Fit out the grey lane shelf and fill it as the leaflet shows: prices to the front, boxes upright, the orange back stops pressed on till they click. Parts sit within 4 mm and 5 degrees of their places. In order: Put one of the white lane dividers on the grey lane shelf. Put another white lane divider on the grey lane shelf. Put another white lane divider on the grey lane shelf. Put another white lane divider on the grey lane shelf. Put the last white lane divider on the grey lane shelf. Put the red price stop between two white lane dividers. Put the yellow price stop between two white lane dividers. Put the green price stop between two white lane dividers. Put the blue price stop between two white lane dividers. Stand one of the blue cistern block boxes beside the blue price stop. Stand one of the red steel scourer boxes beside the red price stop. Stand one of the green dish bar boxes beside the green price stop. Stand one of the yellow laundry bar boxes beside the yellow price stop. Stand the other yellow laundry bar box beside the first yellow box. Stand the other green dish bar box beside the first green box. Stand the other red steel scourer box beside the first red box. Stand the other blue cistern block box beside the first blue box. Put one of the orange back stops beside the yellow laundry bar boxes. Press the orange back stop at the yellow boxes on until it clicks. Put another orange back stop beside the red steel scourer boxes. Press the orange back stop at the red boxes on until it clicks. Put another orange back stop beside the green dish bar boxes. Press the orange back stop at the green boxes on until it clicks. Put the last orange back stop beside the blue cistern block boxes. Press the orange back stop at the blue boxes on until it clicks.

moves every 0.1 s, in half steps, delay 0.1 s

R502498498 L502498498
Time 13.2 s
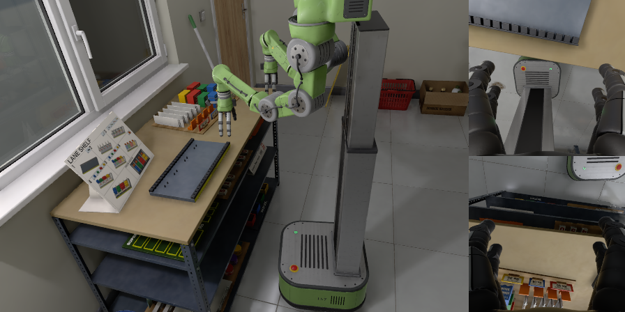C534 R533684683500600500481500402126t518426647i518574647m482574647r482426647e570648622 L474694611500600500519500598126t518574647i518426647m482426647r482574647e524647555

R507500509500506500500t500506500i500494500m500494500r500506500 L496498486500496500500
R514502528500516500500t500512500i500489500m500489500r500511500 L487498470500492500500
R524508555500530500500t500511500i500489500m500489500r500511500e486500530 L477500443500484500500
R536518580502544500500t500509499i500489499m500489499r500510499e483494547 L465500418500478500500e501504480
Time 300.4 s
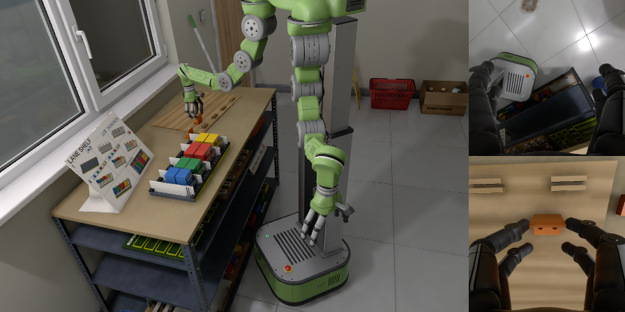C534 R424721701508600496455500411042t518473648i518531647m482526647r482474647e480656657 L549700445500600500418500443126t518574647i518426647m482426647r482574647e552659519

Rt500523490i500465486m500472487r500528487
R502496500t500531486i500455478m500463480r500538480
R502478500m500474486r500527485
R502454498t500533485i500453477m500481490r500519490
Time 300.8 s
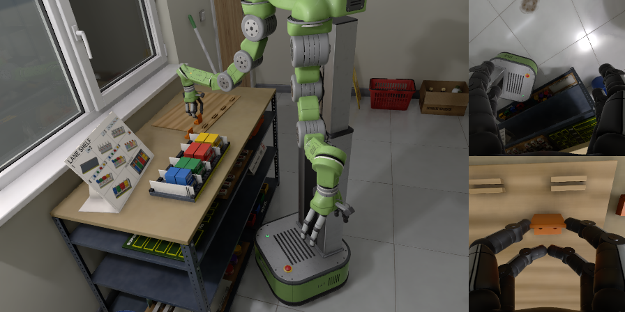C534 R424721701508600496455500411040t518474646i518529646m482505639r482495639e480656657 L549700445500600500418500443126t518574647i518426647m482426647r482574647e552659519

R499426482
R498412460500498500500t500533486r500519490
R490426423
R485450389498496498500
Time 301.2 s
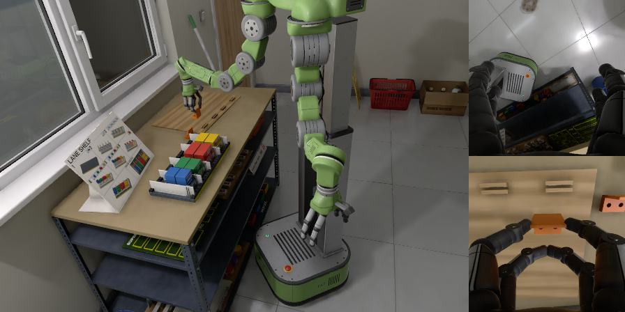C534 R424708698507600497455500411039t518474646i518529646m482505639r482495639e481655654 L549700445500600500418500443126t518574647i518426647m482426647r482574647e552659519

R482474369t500532486i500454478
R481486363498496498500e513500441 Le500502500
R483494363498496498500t500531487i500455479m500482490r500518490
R483494363498494498500
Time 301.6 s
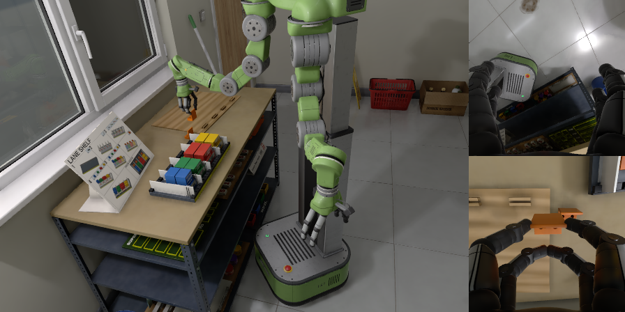C534 R420701673508600497457500410039t518475646i518530646m482505639r482495640e483656643 L549700445500600500418500443126t518574647i518426647m482426647r482574647e551659519

R484496365
R482494365498496500500
R482496365498496500500
R482494365498496500500t500530487i500456480m500483491r500517490
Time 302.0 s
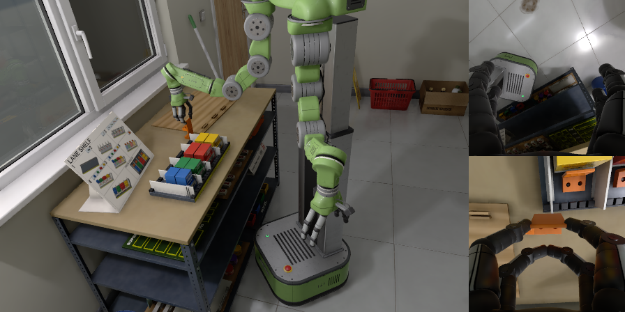C534 R417699645508600497460501408039t518475646i518530646m482505640r482495640e485657633 L549700445500600500418500443126t518574647i518426647m482426647r482574647e552659519

R481494363496496501500
R483494363496496501500
R484494365498496500500
R482494365498496500500
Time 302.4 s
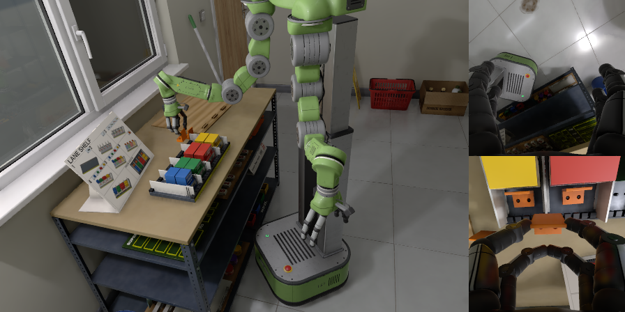C534 R413699617508600497463500407039t518475646i518530646m482505640r482495640e482657624 L549700445500600500418500443126t518574647i518426647m482426647r482574647e552659519

R482500365498496500500
R482510369498496500500
R488534391498496500500
R491554416
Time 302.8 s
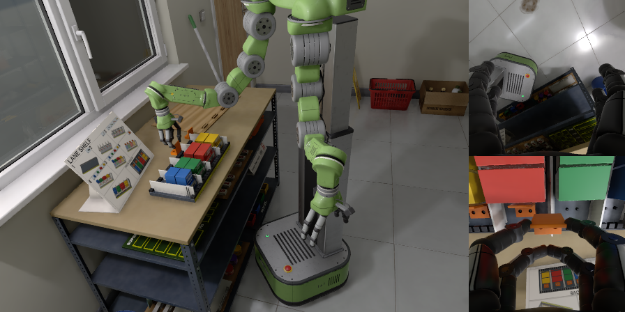C534 R409699589509600498466501406039t518475646i518530646m482505640r482495640e475656613 L549700445500600500418500443126t518574647i518426647m482426647r482574647e552659519

R495556454496498501500
R498546484
R502528500
hold
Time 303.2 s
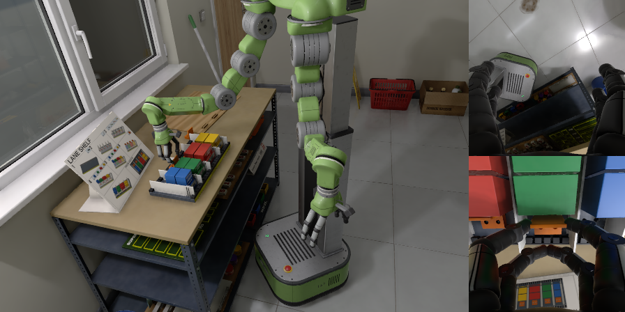C534 R408710577510599497468501405039t518475646i518530646m482505640r482495640e473655608 L549700445500600500418500443126t518574647i518426647m482426647r482574647e552659519

hold
hold
hold
hold
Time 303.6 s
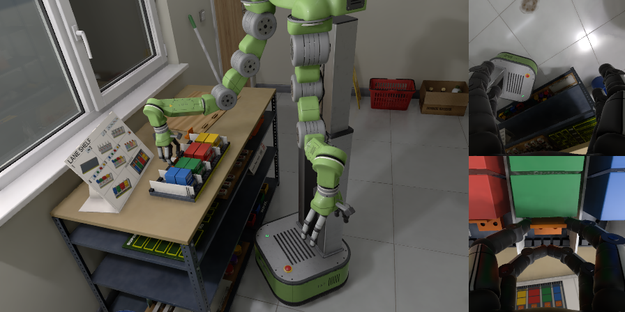C534 R408711577509600496468500405039t518475646i518530646m482505640r482495640e473656608 L549700445500600500418500443126t518574647i518426647m482426647r482574647e552659519

R501498504
R499498506
hold
hold
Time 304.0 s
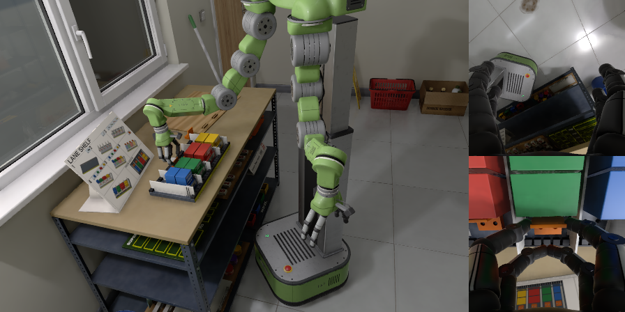C534 R408711577509600496467499405039t518475646i518530646m482505640r482495640e473656608 L549700445500600500418500443126t518574647i518426647m482426647r482574647e552659519

hold
R502502502
R503506504500502502500
R503510504502502502500
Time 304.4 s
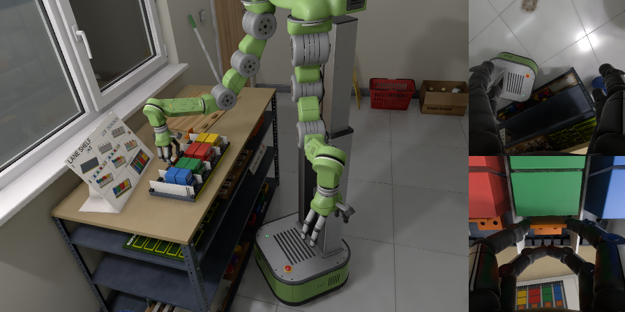C534 R408712577509600496467499405039t518475646i518530646m482505640r482495640e473656609 L549700445500600500418500443126t518574647i518426647m482426647r482574647e552659519

R503510504
R502510502
R502510502
R500508502
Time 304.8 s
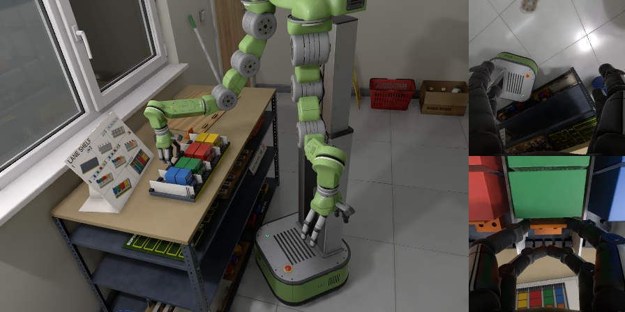C534 R408714578508600497467500406039t518475646i518530646m482505640r482495640e474656609 L549700445500600500418500443126t518574647i518426647m482426647r482574647e552659519

R501506504
R501506504
R502508502
R502508502
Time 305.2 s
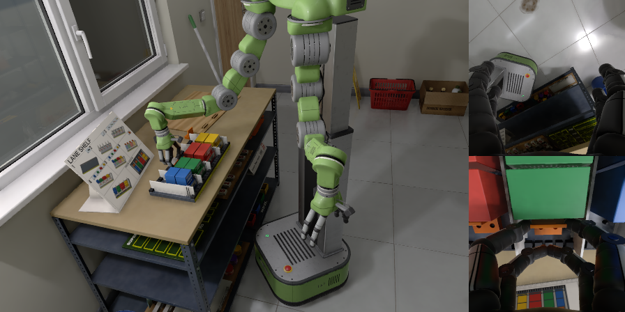C534 R408716578508600497467500406039t518475646i518530646m482505640r482495640e474656609 L549700445500600500418500443126t518574647i518426647m482426647r482574647e552659519

R502510502
R500508502
R503506504
R503502504
